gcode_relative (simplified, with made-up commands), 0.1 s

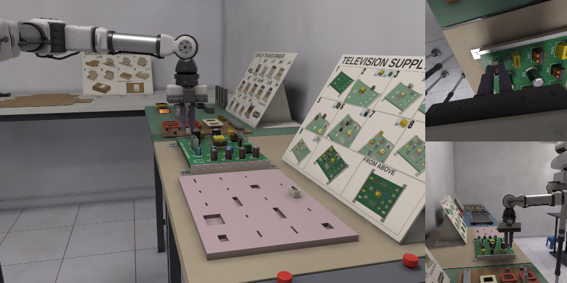R 598 387 61, 0 0 -100, 98 21 0, 11. Base. Camera 659 -623 279, 1 97 -25, 100 -1 0

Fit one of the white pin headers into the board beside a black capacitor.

G91 G1 X0.2 Y-0.1 Z-2.2 A0.0 B0.0 C0.0 S0.4
